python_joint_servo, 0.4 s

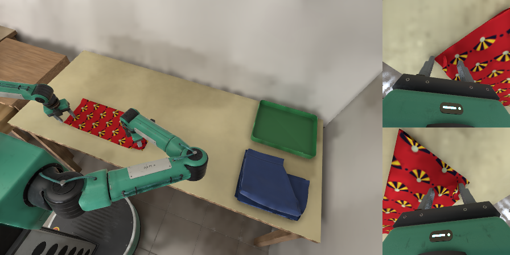R joints 76 52 -95 123 -107 78 -63, 466 -201 28, 4 5 -100, -70 -71 -6, 64. L joints 74 58 -94 127 71 -77 -65, 445 229 28, 6 -6 -100, 70 -71 9, 60. Torso joints 599. Base. Camera 27 -628 1006, 52 16 -84, 34 -94 4
right.servo_j([1.334, 0.910, -1.655, 2.143, -1.872, 1.365, -1.096])
right.gripper.move(0.064)
left.servo_j([1.297, 1.015, -1.633, 2.219, 1.235, -1.347, -1.127])
left.gripper.move(0.060)
torso.move(0.599)
base.move(0.000, 0.000, 0.000)

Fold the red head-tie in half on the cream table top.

right.servo_j([1.357, 0.875, -1.680, 2.116, -1.792, 1.491, -1.102])
left.servo_j([1.325, 0.941, -1.651, 2.169, 1.328, -1.491, -1.113])
